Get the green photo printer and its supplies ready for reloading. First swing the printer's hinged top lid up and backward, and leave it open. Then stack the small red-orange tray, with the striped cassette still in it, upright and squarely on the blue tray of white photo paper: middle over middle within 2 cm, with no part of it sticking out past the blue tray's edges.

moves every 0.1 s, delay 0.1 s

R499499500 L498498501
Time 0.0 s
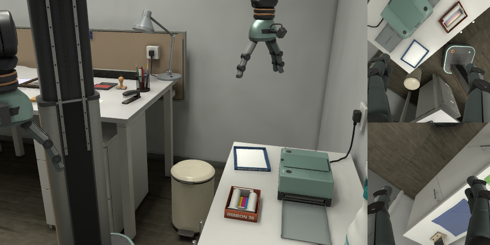C521 R424577391500600500587500549126t500425646i512574647m488574647e386532459 L556560515500600500413500451126t500575645i512426647m488426647e540476589

hold
R499499501
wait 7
R498502500 L499501502e500501500
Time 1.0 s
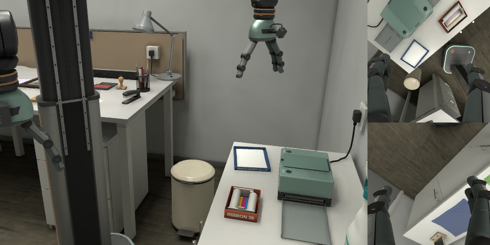C521 R424577391500600500587500549126t500425646i512574647m488574647e386532459 L556560514500600500413500451126t500575645i512426647m488426647e540477589

R498509500e500509499 L499508502e500508500
R498517500e500517499 L498517502e499521501
R499523501e500522500 L498523501e497533502
R499524500e500522500 L499523500e497533501
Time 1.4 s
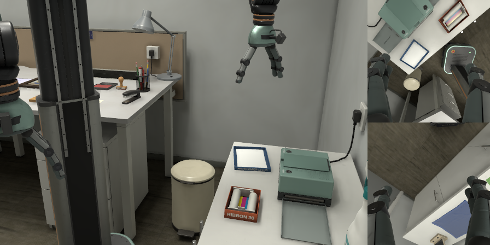C521 R424582391500600500587500549126t500425646i512574647m488574647e386535459 L556566515500600500413500451126t500575645i512426647m488426647e540480589

R499520500e501522499 L499518501e501520499
R499512500e501516499 L498512501e503508498
Le501501499
hold
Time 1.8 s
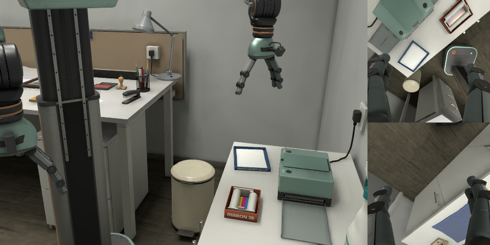C521 R424590390500600500587500549126t500425646i512574647m488574647e386544459 L556573515500600500413500451126t500575645i512426647m488426647e540489589

R498499501
hold
hold
L501503502498491503500t500492500i500508500m500508500
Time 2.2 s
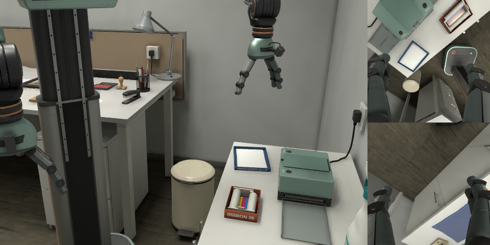C521 R424589391500600500587500549126t500425646i512574647m488574647e386544459 L556573515500600500413500451126t500575645i512426647m488426647e540489589

L503509501496480507500t500488500i500512500m500512500
L504514501494471510500t500489500i500512500m500512500
L505517500492465512500t500491500i500511500m500511500
L507516499492462513500t500493500i500511500m500511500
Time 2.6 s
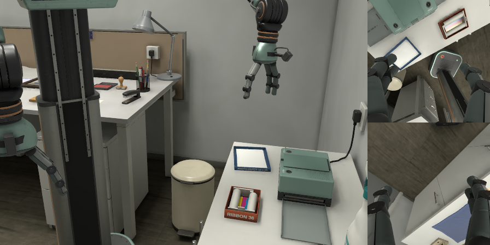C521 R424590391500600500587500549126t500425646i512574647m488574647e386544459 L557578514490599492432488428108t500564646i512438647m488438647e540490589

L506516498491461514500t500494500i500511500m500511500
L505515497491461514500t500494500i500511500m500511500
L506515497492461514500t500494500i500511498m500511498
L505514496491462514500t500493499i500511493m500511493
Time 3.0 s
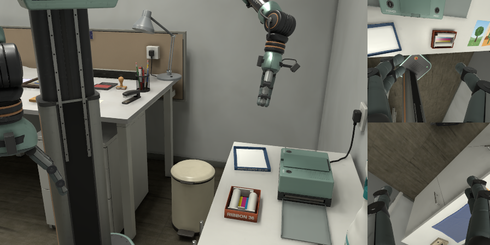C521 R424590391500600500587500549126t500425646i512574647m488574647e386544459 L560584513481595474477470407090t500557646i512449647m488449647e538492591

L505514497491463514500t500492499i500512488m500512488
L505514498491463515500t500491499i500512486m500512486
L504514498491463516500t500491495i500506492m500506492
L503513498490463516500t500491492i500504495m500504495
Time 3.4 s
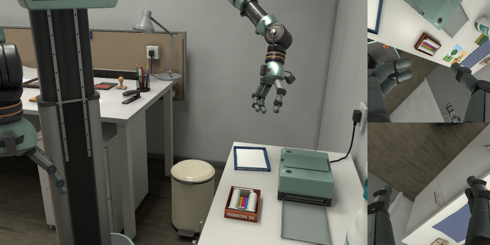C521 R424590391500600500587500549126t500425646i512574647m488574647e386544459 L563591510482584450542460418063t500547645i512467634m488467634e535497594

L503512498490464516500t500490489i500502498m500502498
L502513500490464516500t500488490i500501499m500501499
L502513500490464516500t500487497i500506497m500506497
L500512500490465517500t500501499i500501499m500501499
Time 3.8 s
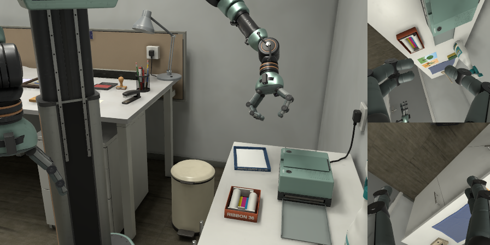C521 R424590391500600500587500549126t500425646i512574647m488574647e386544459 L565597509494573432585467458046t500533633i512469631m488469631e529504598

L500511500489465517500t500502497
L499510500489465517500t500502496i500498501m500498501
L499510500489465518500t500496498i500504499m500504499
L499509500488465518500t500501500i500499501m500499501
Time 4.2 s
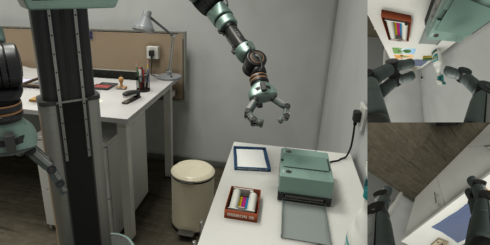C521 R424590391500600500587500549126t500425646i512574647m488574647e386544459 L566601508514563424599489509044t500532630i512471630m488471630e521512601

L500509500488464518500t500498499i500502499m500502499
L500508500488465518500t500501499i500498501m500498501
L500507499488466519500i500498500m500498500
L501508499488465520500
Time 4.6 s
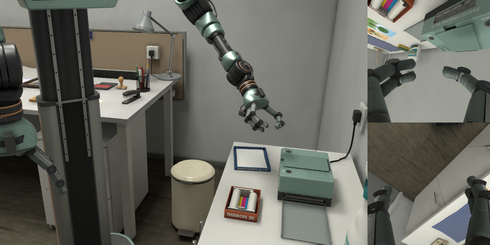C521 R424590391500600500587500549126t500425646i512574647m488574647e386544459 L567605508537557426581520556042t500531630i512472630m488472630e512521603

L502507499488465520500
L502507499489466520500
L502508499489466520500
L503508498489465520500
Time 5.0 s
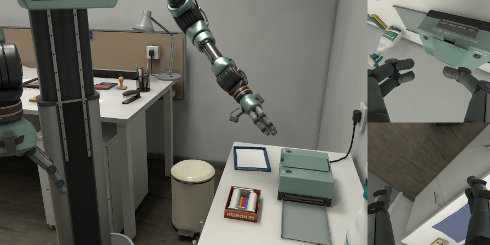C521 R424590391500600500587500549126t500425646i512574647m488574647e386544459 L569609508552559438542546578044t500531630i512470630m488470630e504529600

L503508499489465521500
L503508498490465521500
L503509498490465521500
L503508498491466521500
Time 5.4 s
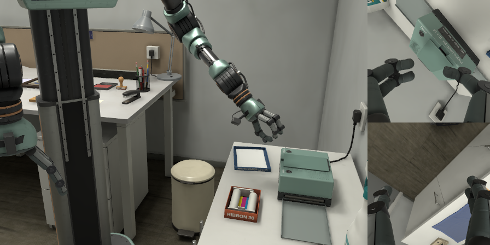C521 R424590391500600500587500549126t500425646i512574647m488574647e386544459 L571613507560569459477563574044t500531630i512470630m488470630e500536594

L503506498492466520500
L502504498494466520500
L501503498495467519500
L500501499496473516500
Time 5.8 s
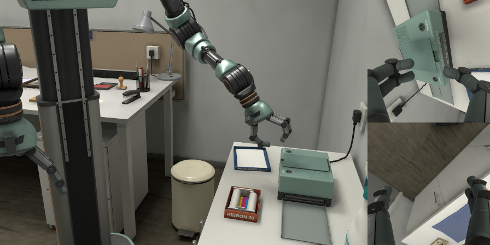C521 R424590391500600500587500549126t500425646i512574647m488574647e386544459 L572617507552583479429556544044t500531630i512470630m488470630e501541584

L500500500497480511500
L500498500499489506500
hold
L499498501500500500500
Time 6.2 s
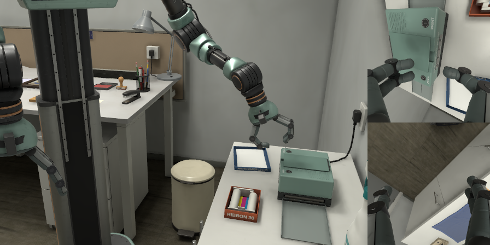C521 R424590391500600500587500549126t500425646i512574647m488574647e386544459 L572617506544589488414546523044t500531630i512470630m488470630e505542578

L499499501
L501501500
L509510499
L518519499500501500500
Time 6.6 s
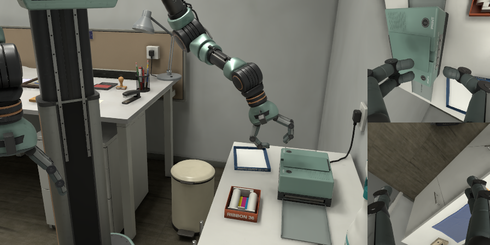C521 R424590391500600500587500549126t500425646i512574647m488574647e386544459 L573618506544589488414546523044t500531630i512470630m488470630e505542578

L520522498
L517519497
L512513497
L509508498
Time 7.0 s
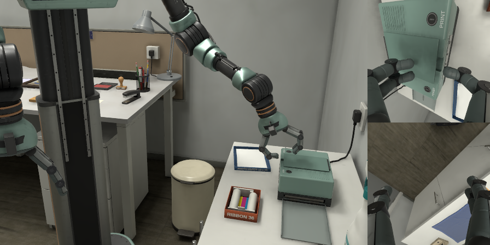C521 R424590390500600500587500549126t500425646i512574647m488574647e386544459 L581627505544589488414545524044t500531630i512470630m488470630e506544569

L507504498
L506501498
L505499499499500498500
L503498500499500495500
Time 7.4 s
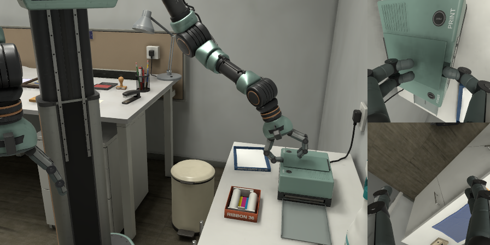C521 R424590391500600500587500549126t500425646i512574647m488574647e386544459 L584629504544589488414546523044t500531630i512470630m488470630e508544565

L501496501497500489500
L500494501496500484500
L499494501495500481500t500498500
L499493501495500480500t500497500
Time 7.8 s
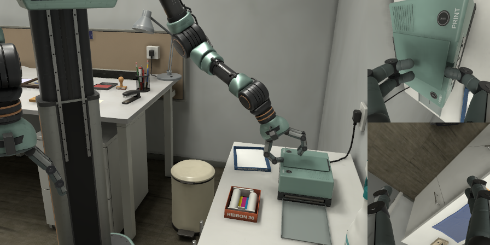C521 R424590391500600500587500549126t500425646i512574647m488574647e386544459 L584627504557580484422559521046t500533630i512470630m488470630e504546567

L499493501495501482500
L499494500496501484500t500496499
L500494500496500486500
L500494500497500488500t500495499
